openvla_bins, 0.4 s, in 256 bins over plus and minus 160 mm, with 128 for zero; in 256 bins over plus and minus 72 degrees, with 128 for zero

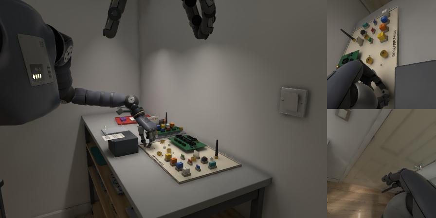R -9 -104 289, 0 98 22, 100 -2 6, 96, tips 15 -12 123, 21 106 124, 4 106 125, -13 107 122, -28 104 102. L -78 170 1060, 0 98 22, -83 -12 54, 1, tips 15 -36 123, 16 -59 124, 6 -44 67, -9 -40 59, -21 -39 54. Base. Camera 414, 0 -98 -21

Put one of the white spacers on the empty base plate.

128 128 128 128 128 128 255 128 128 128 128 128 128 128 128 128 128 128 128 128 128 128 125 112 130 128 127 128 0 129 127 127 128 128 128 128 127 125 127 127 126 127 126 126 128 128 128
